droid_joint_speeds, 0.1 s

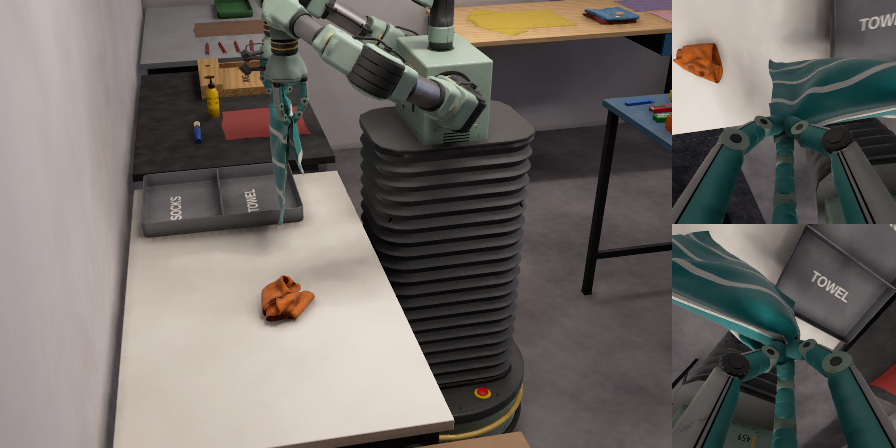R joints 124 9 -94 85 -95 115 -51, 442 22 345, 0 0 -100, -2 -100 0, 2, tips 0 -6 148, 9 5 148, -8 7 148. L joints 124 39 -94 99 -108 129 -54, 446 202 350, 0 0 -100, 35 -94 0, 2, tips 0 8 148, 7 -4 149, -9 -4 149. Torso joints 321. Base. Camera 652 1897 977, -16 -87 -47, -98 19 -2

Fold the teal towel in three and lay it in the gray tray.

[0.06, 0.59, -0.09, 0.47, -0.02, 0.02, -0.15, 0.78, 0.000, 0.000, 0.000, 0.000, 0.000, 0.000, 0.000, 0.000, 0.000, -0.14, -0.50, 0.22, -0.09, 0.10, -0.11, 0.53, 0.77, 0.000, 0.000, 0.000, 0.000, 0.000, 0.000, 0.000, 0.000, 0.000, 0.000, 0.000, 0.000, 0.00]
